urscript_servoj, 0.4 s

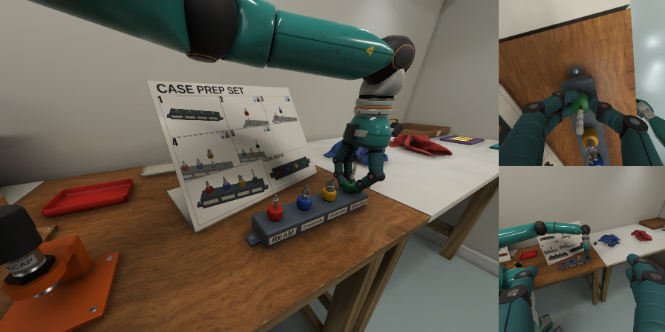R joints 34 61 52 138 -64 92 -71, 277 -248 430, 57 74 -35, 78 -62 -3, 126, tips 0 -75 146, 12 74 147, -12 74 147. L joints 90 32 -78 59 -90 82 -84, 580 100 57, 1 0 -100, -63 -78 -1, 15, tips 0 17 145, 12 -13 146, -12 -17 147. Torso joints 483. Head 41 22. Camera 179 60 235, 70 60 -38, 65 -76 0
servoj([0.5912, 1.0639, 0.9150, 2.4088, -1.1091, 1.6020, -1.2464]) # right
rq_move(0) # right
set_thumb([0.000, -0.075, 0.146]) # right
set_index([0.012, 0.074, 0.147]) # right
set_middle([-0.012, 0.074, 0.147]) # right
servoj([1.5670, 0.5536, -1.3535, 1.0215, -1.5786, 1.4391, -1.4712]) # left
rq_move(225) # left
set_thumb([0.000, 0.017, 0.145]) # left
set_index([0.012, -0.013, 0.146]) # left
set_middle([-0.012, -0.017, 0.147]) # left
set_torso([0.483])
set_head([0.7083, 0.3909])

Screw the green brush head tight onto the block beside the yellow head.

servoj([1.5732, 0.5636, -1.3507, 1.0356, -1.5754, 1.4474, -1.4667]) # left
rq_move(217) # left
set_thumb([0.000, 0.020, 0.145]) # left
set_index([0.012, -0.016, 0.146]) # left
set_middle([-0.012, -0.020, 0.147]) # left
